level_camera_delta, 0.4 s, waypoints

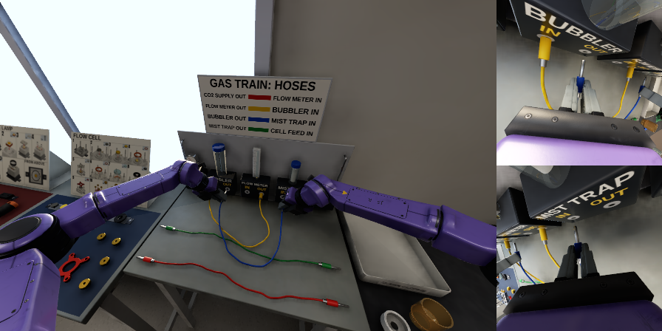R 139 504 444, -34 83 44, 87 45 -18, 12. L -110 505 495, 48 84 26, 88 -45 -18, 12. Base. Camera 1424, 0 57 82, 100 0 0

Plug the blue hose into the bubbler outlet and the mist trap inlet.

R501503510500500500488 L502501511500500500488 B500500500
